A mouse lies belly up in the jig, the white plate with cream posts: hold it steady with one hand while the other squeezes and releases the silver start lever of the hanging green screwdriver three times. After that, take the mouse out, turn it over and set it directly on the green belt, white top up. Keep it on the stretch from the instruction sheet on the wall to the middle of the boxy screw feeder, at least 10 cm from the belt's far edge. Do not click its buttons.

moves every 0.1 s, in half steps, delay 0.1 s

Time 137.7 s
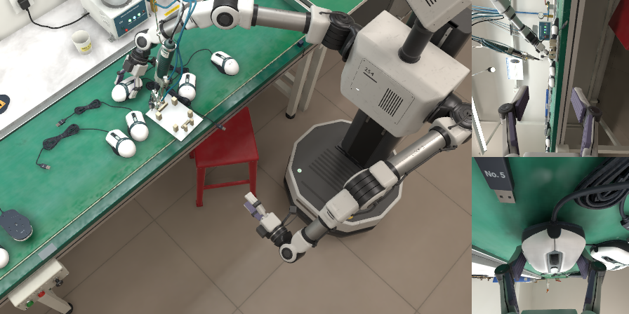C563 R411874503456579457570500429072e506795529 L526870391436501577502600500066e608814379

hold
hold
hold
R506500500
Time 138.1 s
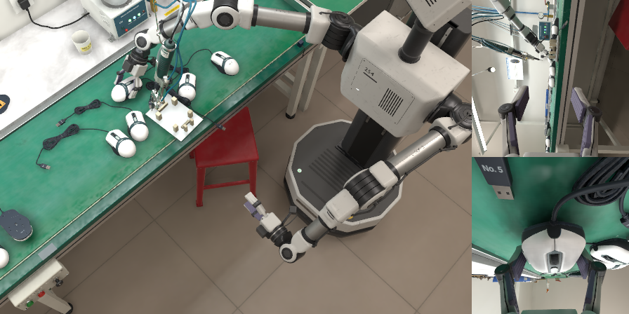C563 R411874502456579457570500429072e506795529 L526870391436501577502600500066e608814379

R506506500
R506512500
R506514500
R507512498
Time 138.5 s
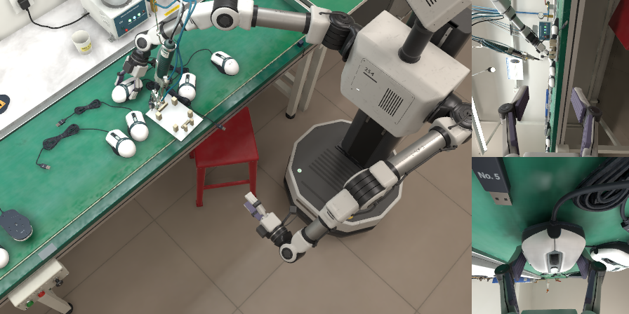C563 R411875502456579457570500429072e505796528 L526870391436501577502600500066e608814379

R504508499
R504504499
hold
hold
